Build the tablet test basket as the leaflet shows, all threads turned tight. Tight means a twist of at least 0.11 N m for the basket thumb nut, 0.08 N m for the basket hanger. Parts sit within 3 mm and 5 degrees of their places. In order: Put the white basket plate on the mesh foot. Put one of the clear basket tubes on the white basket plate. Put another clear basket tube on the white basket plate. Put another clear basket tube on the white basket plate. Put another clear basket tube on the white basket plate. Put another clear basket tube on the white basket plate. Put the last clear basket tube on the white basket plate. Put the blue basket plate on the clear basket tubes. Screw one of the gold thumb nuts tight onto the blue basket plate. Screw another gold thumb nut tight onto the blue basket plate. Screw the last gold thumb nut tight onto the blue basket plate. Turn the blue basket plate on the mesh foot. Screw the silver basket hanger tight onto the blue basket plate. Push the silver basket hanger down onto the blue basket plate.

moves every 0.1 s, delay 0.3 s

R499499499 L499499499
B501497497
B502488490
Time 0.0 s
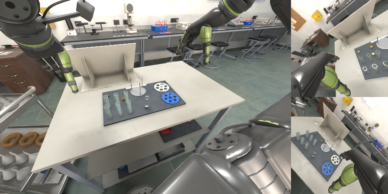C541 R543531346499600500444500583096t515488623i521606624m504606625r487607622l472604602e610529298 L442540321500600500557500418096t515512623i521394624m504394625r487393622l472396602e402513249 E465541

B504476479
B506464470
B507455462
B507449457
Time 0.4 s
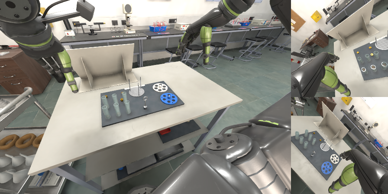C541 R543531346500600500444500583096t515488623i521606624m504606625r487607622l472604602e610529299 L442540321500600501557500418096t515512623i521394624m504394625r487393622l472396602e402514249 E465541

B507447455
R500498497 B508448456
B507451458
B506458464
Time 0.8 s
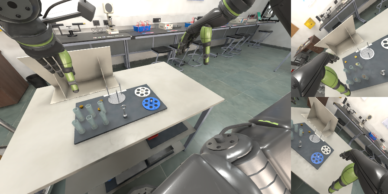C541 R543532346499600499444500583096t515488623i521606624m504606625r487607622l472604602e607529298 L442540321500600500557500418096t515512623i521394624m504394625r487393622l472396602e400513245 E465541

B505466471
B504477481
B502490491
hold
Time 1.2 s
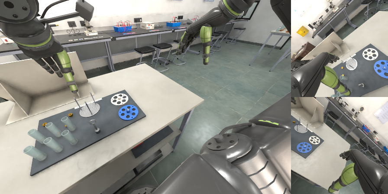C541 R543532346499600499444500583096t515488623i521606624m504606625r487607622l472604602e607528297 L441540320499600500557500418096t515512623i521394624m504394625r487393622l472396602e399513246 E465541

hold
hold
hold
hold
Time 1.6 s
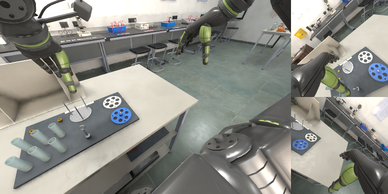C541 R542531345499600499444500583096t515488623i521606624m504606625r487607622l472604602e609528297 L441540320500600500557500418096t515512623i521394624m504394625r487393622l472396602e401514248 E465541

hold
hold
hold
hold
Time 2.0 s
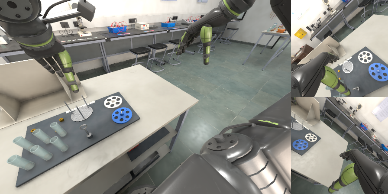C541 R543531346499600499444500583096t515488623i521606624m504606625r487607622l472604602e610529298 L442540321499600500557500418096t515512623i521394624m504394625r487393622l472396602e402513249 E465541

E501500
E514503
E542508
E576514
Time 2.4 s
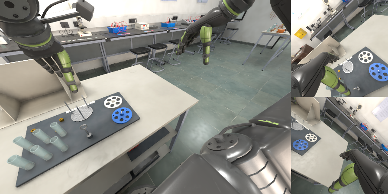C541 R543531346499600499444500583096t515488623i521606624m504606625r487607622l472604602e610529298 L442540321500600500557500418096t515512623i521394624m504394625r487393622l472396602e402513249 E465541

E603519
E613522
E604520
E576515
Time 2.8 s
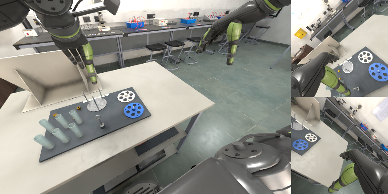C543 R565531336499600500461500592096t515488623i521606624m504606625r487607622l472604602e621528276 L461540331500600500540500408096t515512623i521394624m504394625r487393622l472396602e408513269 E476543

hold
hold
hold
hold
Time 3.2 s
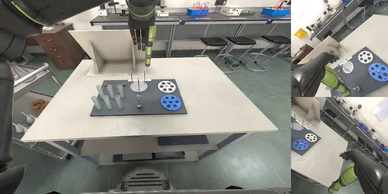C548 R602529302499600500501500600096t515488623i521606624m504606625r487607622l472604602e629526225 L504538339500600500500500400096t515512623i521394624m504394625r487393622l472396602e431511304 E500548

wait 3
R499499500
R501500501500500501500
R504502503501500503500
R507505506502499505500
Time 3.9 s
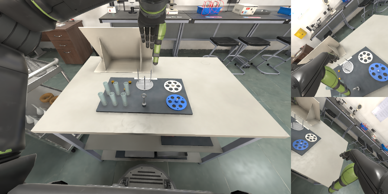C548 R605529298499600500505500600096t515488623i521606624m504606625r487607622l472604602e629526220 L508538339500600500496500400096t515512623i521394624m504394625r487393622l472396602e434511306 E502548

R510508509502499507500e507521508
R511511513502498509500e507524510
R510513517502497510500e507527516
R508517523502496511500e507531523
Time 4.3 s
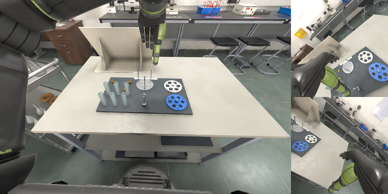C548 R607531300493600502504498600096t515488623i521606624m504606625r487607622l472604602e631530222 L508538339500600500496500400096t515512623i521394624m504394625r487393622l472396602e434511306 E502548

R504520528502495511500e506532529
R498521533501493510500e503534535
R491522539501492509500e499531542 Le501498500
R482521544501490508500e495526548
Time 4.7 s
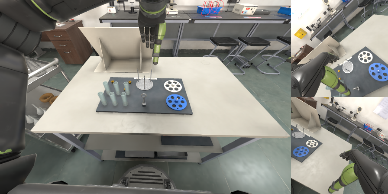C548 R611538309477597504499496600096t515488623i521606624m504606625r487607622l472604602e633542228 L508538339500600500496500400096t515512623i521394624m504394625r487393622l472396602e434511306 E502548

R472519547500488506500e490522552
R463515548500487504500e486513553
R455511547501486501500e482507552
R448507545501485498500e477500554
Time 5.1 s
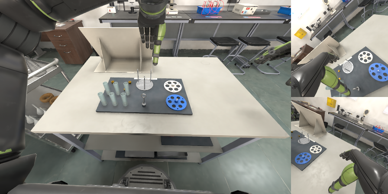C548 R605548326464593500486494599096t515488623i521606624m504606625r487607622l472604602e633555246 L508538339500600500496500400096t515512623i521394624m504394625r487393622l472396602e433511306 E502548

R443502541501485495500e473494552
R440498536502486493500e471488547
R441496530503487491500e469484543
R443493525503488490500e469480538
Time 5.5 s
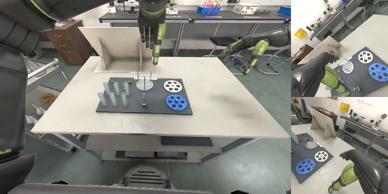C548 R585552347466594492465495593096t515488623i521606624m504606625r487607622l472604602e625559270 L508538339500600500496500400096t515512623i521394624m504394625r487393622l472396602e433511306 E502548

R447492520503489489500e469477532 Le501500500
R453491515504490488500e469477527
R460492511504492489500e473479520
R466491508504494490500e477481514
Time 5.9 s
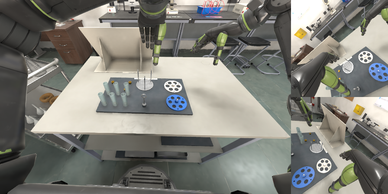C548 R561551359481598490447499585096t515488623i521606624m504606625r487607622l472604602e612552289 L509538339500600500496500400096t515512623i521394624m504394625r487393622l472396602e434511306 E502548

R473493505504496492500e481484511
R481494503503497494500e486489507
R489496501502498496500e491493504
R494498500
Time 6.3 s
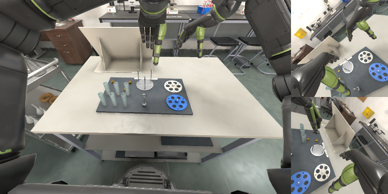C548 R546548365499600494438504578096t515488623i521606624m504606625r487607622l472604602e600542298 L509538339500600500496500400096t515512623i521394624m504394625r487393622l472396602e434510305 E502548

hold
hold
hold
hold
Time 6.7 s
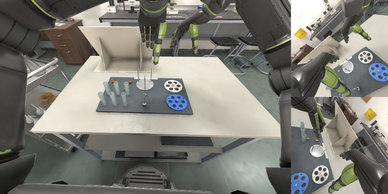C548 R542546366504600496436506577096t515488623i521606624m504606625r487607622l472604602e596538300 L509537339500600500496500400096t515512623i521394624m504394625r487393622l472396602e434510305 E502548

hold
R499498498
hold
R499498498
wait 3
Lm500503500
Li498500500m500520498r500513502l500503502
Li496500500m500547483r501546492l502524507
Li495500500m502555459r502561468l506556494
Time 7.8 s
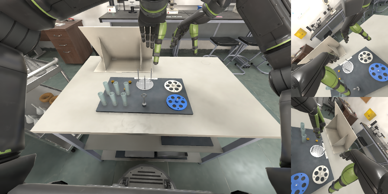C548 R542546365503600496436505577096t515488623i521606624m504606625r487607622l472604602e596538300 L509538339500600500496500400096t515512623i521394624m504394625r487393622l472396602e434510305 E502548

Lm502539454r502549450l507561465
Li498500500m502515468r502521458l504537454
Ll501509465
Lm500500496l500500488
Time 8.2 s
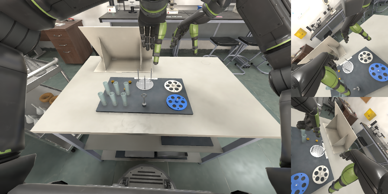C548 R542546365503600496436505577096t515488623i521606624m504606625r487607622l472604602e596538300 L509538339500600500496500400075t515512623i517395624m505449596r488450602l476440605e434510305 E502548

Rt500502501i500498501m500498500r500498500l500498501 Lt500498501i500502501r500499495l501499495
R499501499t500512501i500488501m500488500r500488500l500491505 L487502499500502500500t500488501i500511501
R499505499t500511501m500488500r500488500l500492504 L471506499500505500500
R498508499t500513500i500488500m500488500r500489500l501493503 L460509499500507500500t500487501i500513501
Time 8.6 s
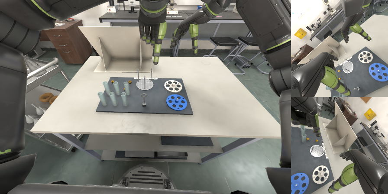C548 R542546365503600496436505577096t515488623i521606624m504606625r487607622l472604602e596538300 L509538339500600500496500400071t515512623i515395624m506456575r490460570l478462562e434510305 E502548

R498509498t500511500i500489500m500488500r500488500l501489503 L457509499500507500500i500513500r500500499
R499509498t500513500i500488500m500488500r500488500l500487502 L458509499500507500500t500494499i500513500
R500509499t500514500i500489500m500488500r500488500l499489500 L460509499500507500500t500491500i500511500
R500508499t500512500i500489500m500488500r500488500 L460509499500507500500t500490500i500512500
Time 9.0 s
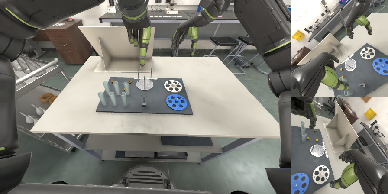C548 R542549365503600496436505577074t515502624i521591625m504592625r488593622l473592608e596539300 L497541339500600500489500401050t515498625i516409626m506456574r490459567l479461560e423514305 E502548

R500508499t500510500i500488500m500488500r500488500l500492499 L460509499500507500500t500491500i500505500e461517483
R500509499t500509500i500495500m500493500r500493500l500495500 L460509499500507500500t500492500i500505500e463516480
R500509499t500502500i500494500m500495500r500495500l500494500 L460509499499507500500t500491500
R500509499t500503500m500497500r500497500l500496500 L460509499499507500500t500497499i500508499l500500499
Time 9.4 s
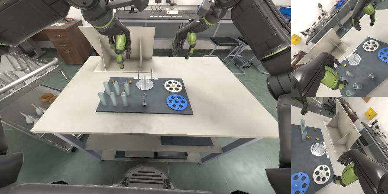C548 R542553365504600496436505577043t515518624i521576626m504576625r488577622l472579609e598542300 L479545339500600501478501402032t515488625i516425626m506456574r490460566l479461560e405523300 E502548

R500509499t500504499i500496499m500498499 L460509500500507500500i499501500l500500499
R500509498t500501500i500499500m500499500l500499500 L460509499500507500500t500492498i500508498m500500499r500500499
R500508498t500506499i500496499m500498500 L460509499500507500500t500500501i500498500m501500500r500501500l500500501
R500508499t500499500i500501500m500500501 L461509499500507500500t500495500i500505499r500500499l500500501
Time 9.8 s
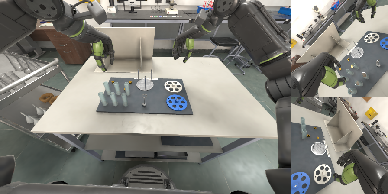C548 R542558365504600496436505577031t515523624i521569626m504569625r488570622l472571609e599545299 L462550339500600500468500405022t515480624i516430625m506456574r490460566l479461559e390531291 E502548

R500509499t500500501i500501500 L460509499500506501500t500501501i500496501m500500501r500500501
R501509499t500498501 L460509499500507501500
R501509499 L461509499500507500500
R501509499m500500499 L461509500500507500500
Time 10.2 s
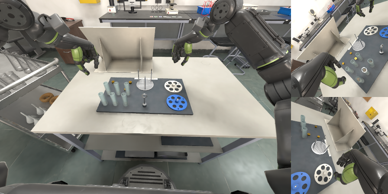C548 R542562365504600496436506577026t515527624i521567625m504568626r488569622l472571609e600547299 L445554339501600500458500409017t515477624i515432625m507456574r490460566l479461560e379539280 E502548

R500509499 L462509499500507500500i499500500
R501509499 L473506499500505500500
R501511499 L489502499r500500499
R501518499
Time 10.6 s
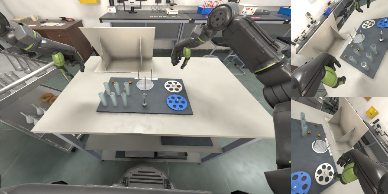C548 R542566365504600496436506577028t515525625i521568625m504569625r488569622l472571609e601549298 L428559339500600500449500414020t515478625i516429625m506456575r490460567l478461560e373544268 E502548

R502527499
R501535499
R501540499e507518493
R500529498 Le500497499
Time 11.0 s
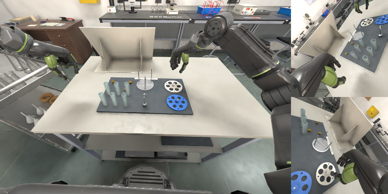C548 R542573365504600496436506577028t515525625i521568625m504569625r488569622l472571609e603553298 L423560339501600500446500416020t515478625i515429625m506456575r490460566l478461560e371546264 E502548

R501512499
hold
hold
hold
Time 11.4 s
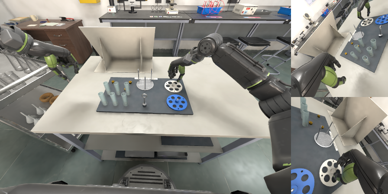C548 R542587365504600496436506577028t515525625i521568625m504569625r488569622l472571609e605559295 L423560339500600500447500416020t515478625i515429625m506456575r490460566l478461560e371546264 E502548

hold
hold
R502498499 L501497498
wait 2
L502499499
hold
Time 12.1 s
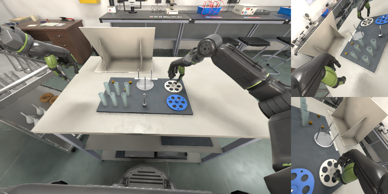C548 R543587366504600496436506577028t515525625i521568625m504569625r488569622l472571609e605560295 L423560339501600500447500415020t515478625i515429625m506456575r490460566l478461560e371545264 E502548

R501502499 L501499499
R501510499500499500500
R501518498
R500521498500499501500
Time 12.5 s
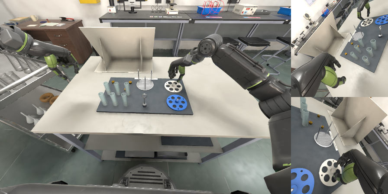C548 R543587366504600496436506577028t515525625i521568625m504569625r488569622l472571609e605560295 L423560339500600500447500415020t515478625i515429625m506456575r490460566l478461560e371545264 E502548

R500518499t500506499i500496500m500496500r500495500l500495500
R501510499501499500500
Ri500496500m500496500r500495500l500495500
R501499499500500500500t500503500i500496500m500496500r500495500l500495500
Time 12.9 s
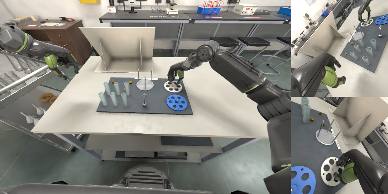C548 R543594365503600496435505576028t515525625i521568625m504569625r488569622l472571609e606563294 L423560339500600500447500416020t515478625i515429625m506456575r490460566l478461560e371545264 E502548

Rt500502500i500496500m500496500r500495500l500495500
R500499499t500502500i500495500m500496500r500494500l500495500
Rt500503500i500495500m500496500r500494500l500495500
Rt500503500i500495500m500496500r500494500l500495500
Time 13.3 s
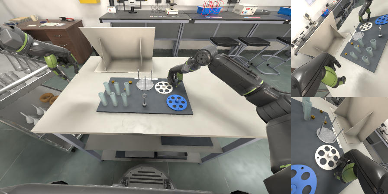C548 R543597365504600496434505575018t515531624i521563625m504564625r488563622l472565609e606564294 L423560339500600500447500415020t515478625i515429625m506456575r490460566l478461560e371545264 E502548

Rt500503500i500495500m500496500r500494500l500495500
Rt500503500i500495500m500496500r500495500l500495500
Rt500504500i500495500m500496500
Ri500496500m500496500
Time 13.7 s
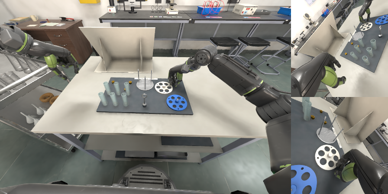C548 R543597365503600496435505575009t515534624i521557625m504559625r488556622l472558609e606564294 L423560339500600500447500415020t515478625i515429625m506456575r490460566l478461560e371545264 E502548

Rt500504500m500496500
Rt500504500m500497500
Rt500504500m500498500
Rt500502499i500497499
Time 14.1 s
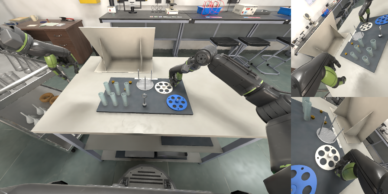C548 R543597365503600496435505575000t515538624i521552626m504554625r488551622l472553609e606564294 L423560339500600500447500415020t515478625i515429625m506456575r490460566l478461560e371545264 E502548

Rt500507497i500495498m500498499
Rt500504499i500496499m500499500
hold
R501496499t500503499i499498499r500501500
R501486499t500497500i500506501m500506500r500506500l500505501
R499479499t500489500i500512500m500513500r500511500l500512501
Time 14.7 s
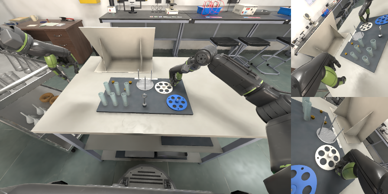C548 R543597365503600496435505575000t515541624i522551626m504550625r488551622l472553609e606564294 L423560339500600500447500415020t515478625i515429625m506456575r490460566l478461560e371545264 E502548

R493480498t501486500i501519501r500515500l500515500
R487486497i500515500m500513500r500509499l501509499
R481491496500501500500t500493500i500508499r500508500l501507499
R477495495
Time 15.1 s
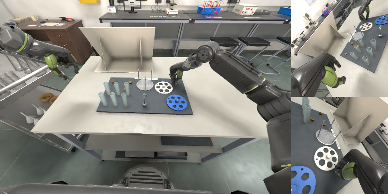C548 R542592365503600496435505576003t515537624i521554627m504556625r488556622l472558610e605562294 L423560339500600500447500416020t515478625i515429625m506456575r490460566l478461560e371545264 E502548

R475497494m500501500l500503500
R478497495500501500500
R488498497
R497498498
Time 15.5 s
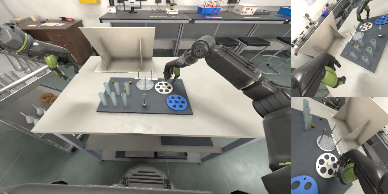C548 R535588364503600496435505576027t515526624i521568626m504568625r488568622l473570609e601561298 L423560339500600500447500415020t515478625i515429625m506456575r490460566l478461560e371545264 E502548

hold
hold
hold
R501508499
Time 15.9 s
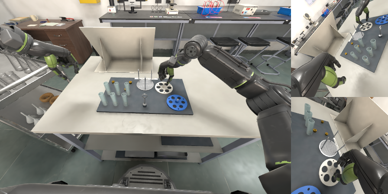C548 R529587363504600496436506577028t515525624i521568625m504568625r488569622l473571609e598560300 L423560339501600500447500415020t515478625i515429625m506456575r490460566l478461560e371545264 E502548

R500517499
R500522499
R500519499t500505500i500495500m500496500r500494500l500495500
R501512498
